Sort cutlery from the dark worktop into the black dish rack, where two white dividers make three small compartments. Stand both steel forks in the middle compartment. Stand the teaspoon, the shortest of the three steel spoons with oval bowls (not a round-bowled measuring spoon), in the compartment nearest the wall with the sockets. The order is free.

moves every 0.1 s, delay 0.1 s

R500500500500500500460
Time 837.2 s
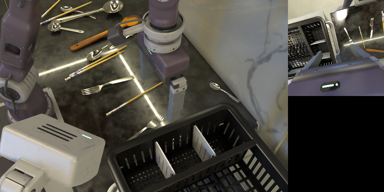C551 R507630356500600500456500590110e450572379

R496505507500500500460
R491514518500500501460
R485524531499500502500
R479533542498501504460
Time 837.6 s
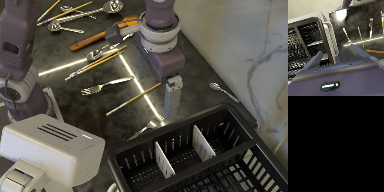C551 R505633361500600499456500590098e447571380

R475538548498501505460
R474540551498501506465
R473539552498501506500
R473539551498501507500
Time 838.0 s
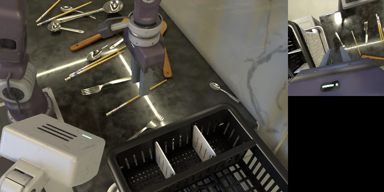C551 R495649380493600496457501590034e440568386

R473539551498501507500
R473540551498501507500
R473540552498501507500
R474540552498501508500
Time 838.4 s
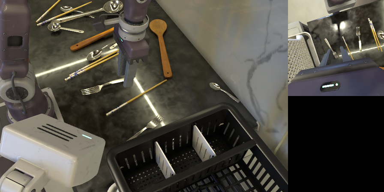C551 R484665400484598491458501591034e441569392

R474539552498501508500
R473540552498501508500
R474542551498501508500
R476545548498501508500
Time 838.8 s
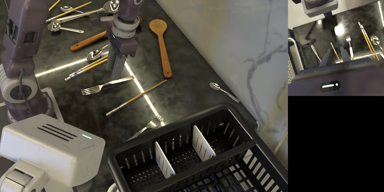C551 R473681420473596487459501591034e450574403

R481547539499501506500
R487548528500501504500
R493543516500501502500
R498535508
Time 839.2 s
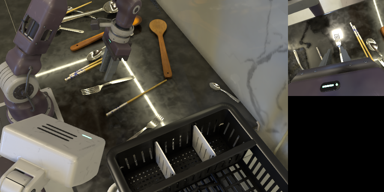C551 R465699434466593484460501592034e461585418

R500522503
R501511501
hold
hold
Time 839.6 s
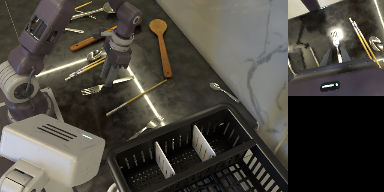C551 R465707435466593485460500592034e466591424

hold
R500501501
R500503502
R499505502
R499506502
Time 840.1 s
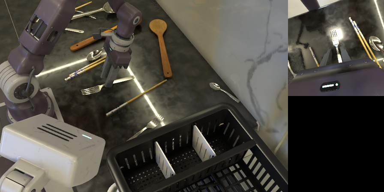C551 R465708435466593485461500592034e466592424

R499506502
R499506502
R499506502501499500500
R500506501
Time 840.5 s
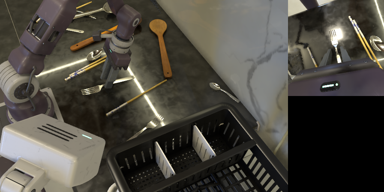C551 R465710436466593485461500592034e467593425

R500505500
R500505500
R500506500
R500506500
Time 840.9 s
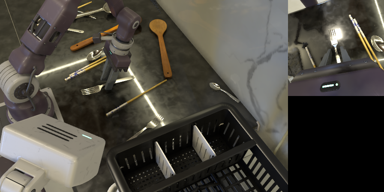C551 R465713436466593486460499592034e468595426

R500506500
R500506500
R500500500
hold
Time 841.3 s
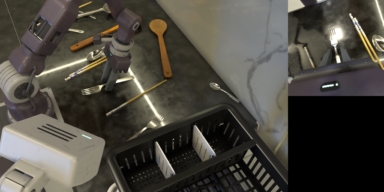C551 R465714436466593485460500592034e468596427

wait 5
R500499500500500500466
hold
hold
hold
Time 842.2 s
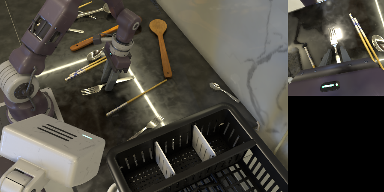C551 R465714436466593486460499592032e468596427

hold
hold
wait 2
R501486498500501500500
R503471496500503500500
